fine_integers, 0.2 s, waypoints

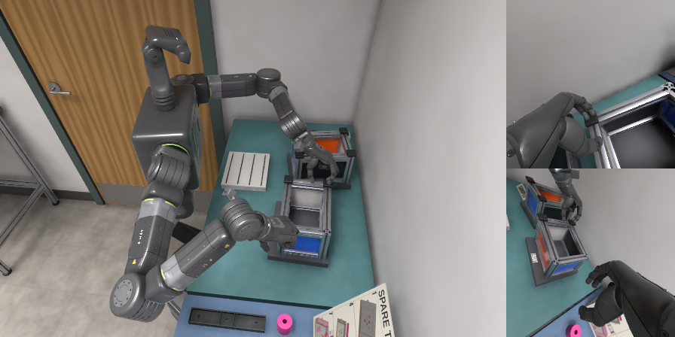R 299 -400 1133, 0 0 -100, 91 42 0, 43, tips 15 18 124, 24 75 126, 6 76 125, -10 40 66, -22 39 59. L 487 -107 1058, -2 -24 -97, -99 15 -1, 41, tips 15 -19 124, 24 -75 125, 6 -74 124, -10 -40 66, -21 -39 60. Base. Camera 231 -885 1904, 2 71 -70, 100 -6 -3
29945,-40019,113280,16861,26481,-7,4312,1503,1775,12438,2404,7550,12578,625,7624,12504,-983,3992,6621,-2165,3926,5916,48677,-10651,105753,19306,-22387,2514,4066,1546,-1891,12432,2360,-7529,12516,631,-7385,12410,-977,-3986,6611,-2149,-3863,5971,0,0,0

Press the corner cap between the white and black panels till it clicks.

29949,-40032,113267,16870,26492,-8,4310,1511,1807,12440,2403,7555,12576,626,7629,12500,-986,3976,6588,-2140,3920,5847,48523,-10653,104645,19282,-22337,2378,4150,1538,-1915,12430,2357,-7534,12514,617,-7509,12531,-981,-3977,6604,-2127,-3860,5974,-17,-16,-1
